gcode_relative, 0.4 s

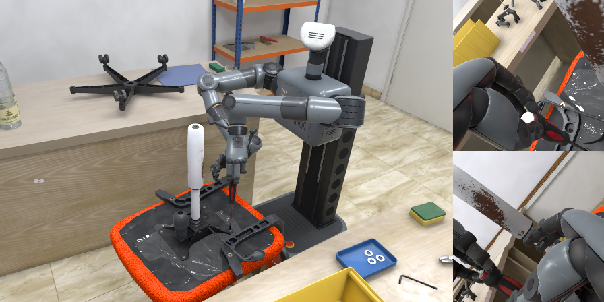R 513 138 828, 42 91 -1, 91 -42 0, 75, tips 17 3 126, 28 92 126, 6 97 125, -17 97 121. L 554 209 865, 0 2 -100, -48 -88 -2, 13, tips 18 -33 122, 25 -60 123, 6 -65 125, -14 -43 57. Camera 1092 1025 1584, -45 -71 -54, -86 52 3

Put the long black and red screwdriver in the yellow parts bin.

T1 G91 G1 X-18.1 Y-60.4 Z16.7 A-0.4 B0.2 C-1.4 S77.6
T1 M100 (thumb) -0.1 -12.4 -0.5
T1 M100 (index) 0.6 6.3 -0.3
T1 M100 (middle) 0.0 1.0 0.0
T2 G91 G1 X0.0 Y0.0 Z0.0 A0.0 B0.0 C0.0 S0.0
T2 M100 (index) 0.0 0.0 1.0
T2 M100 (middle) 0.0 1.2 -1.0
